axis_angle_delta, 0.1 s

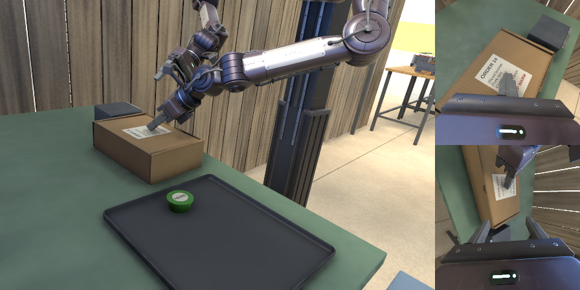R 404 -126 173, 75 16 -64, 63 13 77, 80. L 491 -29 96, 43 -56 -71, -79 -61 0, 0. Base. Camera 865 730 408, -58 -72 -39, -80 58 11

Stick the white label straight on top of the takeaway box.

right position: -0.2 0.1 0.1; rotation: 0.27 -0.94 -0.19 0.1
left position: -2.5 -0.4 -0.5; rotation: -0.71 -0.67 0.23 0.1
